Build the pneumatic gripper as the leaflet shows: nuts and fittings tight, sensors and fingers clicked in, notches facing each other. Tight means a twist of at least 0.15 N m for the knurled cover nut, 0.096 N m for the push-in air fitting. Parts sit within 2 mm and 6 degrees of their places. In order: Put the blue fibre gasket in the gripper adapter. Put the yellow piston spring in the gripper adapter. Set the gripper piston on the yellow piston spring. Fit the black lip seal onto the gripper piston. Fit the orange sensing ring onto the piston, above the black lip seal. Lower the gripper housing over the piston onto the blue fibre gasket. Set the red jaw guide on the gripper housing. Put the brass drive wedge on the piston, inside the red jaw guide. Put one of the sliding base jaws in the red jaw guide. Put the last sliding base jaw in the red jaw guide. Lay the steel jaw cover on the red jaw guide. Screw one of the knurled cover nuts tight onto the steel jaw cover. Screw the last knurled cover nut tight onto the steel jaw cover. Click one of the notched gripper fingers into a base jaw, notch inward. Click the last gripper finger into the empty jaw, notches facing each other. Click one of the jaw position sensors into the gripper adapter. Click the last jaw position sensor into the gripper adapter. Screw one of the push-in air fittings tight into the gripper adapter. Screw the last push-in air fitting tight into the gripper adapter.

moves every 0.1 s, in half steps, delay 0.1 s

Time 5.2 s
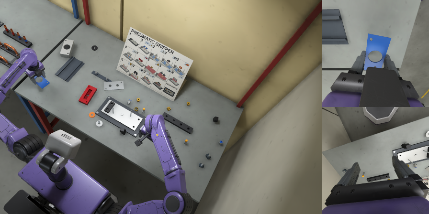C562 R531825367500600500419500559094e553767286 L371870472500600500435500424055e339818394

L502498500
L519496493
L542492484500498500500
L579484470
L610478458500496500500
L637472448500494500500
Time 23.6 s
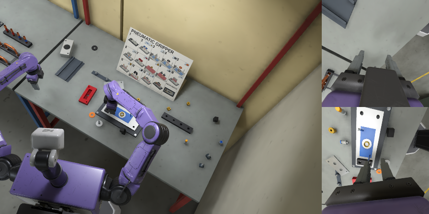C562 R480852419500600500487500401031e531771357 L374865462500600500493500400065e342791387

R413558463500470500500
R434554472500478500500
R455542480
R472528487
hold
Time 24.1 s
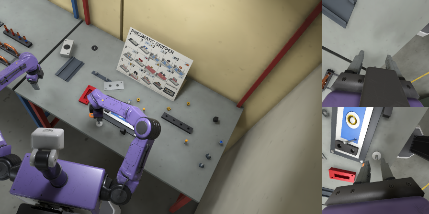C562 R464862412501600500506500400031e523774363 L374865463500600500493500400065e342790387

R494506497500498502500
hold
hold
hold
R502514500
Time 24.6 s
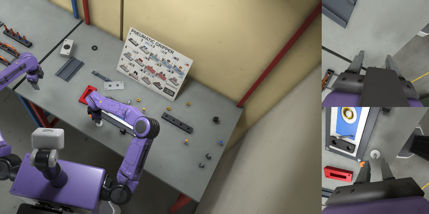C562 R462863411500600500508500400031e522775364 L374865463500600500493500400065e342791387

R504532499
R504552499
R502564500
R502564500
R502560500
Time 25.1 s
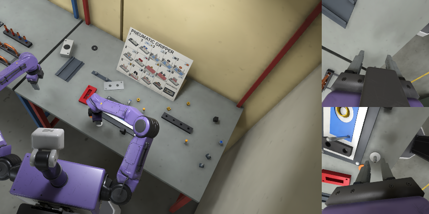C562 R463871411500600500508500400031e522777365 L374865462500600500493500400065e342791387

R500546500
R500532500
R500520500
hold
hold
